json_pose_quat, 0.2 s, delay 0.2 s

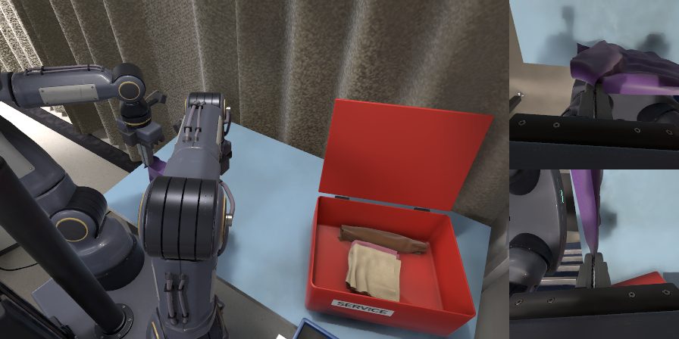R 304 -20 267, -8 -1 -100, 99 14 -8, 2. L 265 182 267, -7 -1 -100, 14 -99 0, 2. Base. Camera -22 -437 868, 53 45 -72, 65 -76 0
{"right": {"position": [0.304, -0.020, 0.267], "rotation": [0.025, -0.655, -0.754, 0.030], "gripper": 0.002}, "left": {"position": [0.265, 0.182, 0.267], "rotation": [0.005, 0.997, 0.069, -0.035], "gripper": 0.002}, "base": [0.000, 0.000, 0.000]}

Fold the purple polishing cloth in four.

{"right": {"position": [0.326, -0.017, 0.259], "rotation": [0.027, -0.655, -0.754, 0.035], "gripper": 0.000}, "left": {"position": [0.287, 0.186, 0.259], "rotation": [0.004, 0.997, 0.069, -0.037], "gripper": 0.000}}
